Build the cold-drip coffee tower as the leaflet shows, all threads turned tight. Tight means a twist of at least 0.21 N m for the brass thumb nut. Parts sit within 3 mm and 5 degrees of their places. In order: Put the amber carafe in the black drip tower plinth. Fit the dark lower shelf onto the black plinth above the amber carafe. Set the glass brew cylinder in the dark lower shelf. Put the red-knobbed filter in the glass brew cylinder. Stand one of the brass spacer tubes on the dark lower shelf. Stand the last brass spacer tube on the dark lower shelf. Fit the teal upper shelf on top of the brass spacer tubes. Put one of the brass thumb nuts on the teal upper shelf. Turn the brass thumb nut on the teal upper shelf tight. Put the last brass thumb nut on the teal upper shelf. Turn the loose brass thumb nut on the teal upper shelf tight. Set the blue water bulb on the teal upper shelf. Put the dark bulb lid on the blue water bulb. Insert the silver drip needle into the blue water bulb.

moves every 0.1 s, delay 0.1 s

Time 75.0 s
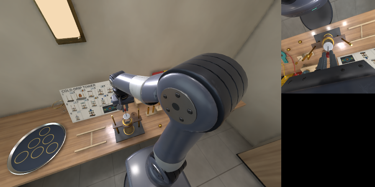C546 R478625337500600500405500469012e523526277

hold
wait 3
R501505499
R501510499
R500512499
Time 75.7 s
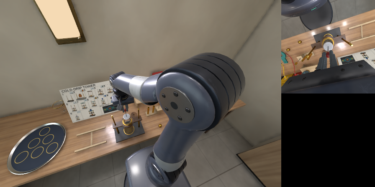C546 R478627337500600500405500469012e523527278

R500512499
R501510500499500500500
R501507500
R501507500
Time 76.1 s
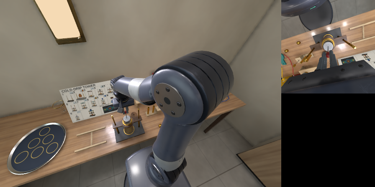C546 R478632337500600499405500469012e521527280

R501507500
R501504500
hold
hold
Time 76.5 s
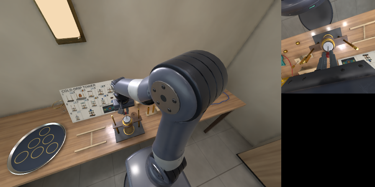C546 R478634337500600499405499469012e520527281

R500509500
R500519500
R501525500
R501525499
R501522499
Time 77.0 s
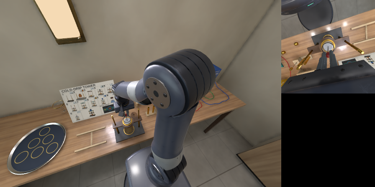C546 R478641337500600499405500469012e517528285

R501518500
R501513500
R501508500
hold
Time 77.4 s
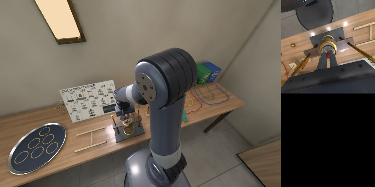C546 R478649337500600499405500469012e513530290

hold
hold
hold
R500499500500500500515
hold
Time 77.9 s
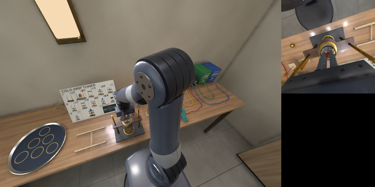C546 R478650337500600499405500469012e513530291

R501500499
hold
hold
hold
